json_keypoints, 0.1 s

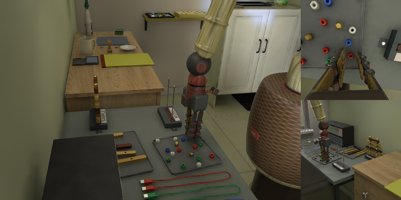R 448 -24 811, -1 0 -100, 27 -96 0, 26. Base. Camera 735 781 1384, -14 -88 -46, -99 14 3
{"arm": {"points": [448.8, -23.7, 931.0, 441.9, -1.6, 811.0, 454.1, -45.6, 810.9]}, "base": [0.0, 0.0, 0.000]}

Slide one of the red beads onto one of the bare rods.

{"arm": {"points": [448.5, -23.7, 931.0, 445.1, -13.6, 811.0, 450.6, -33.6, 811.0]}, "base": [0.1, 0.0, 0.000]}
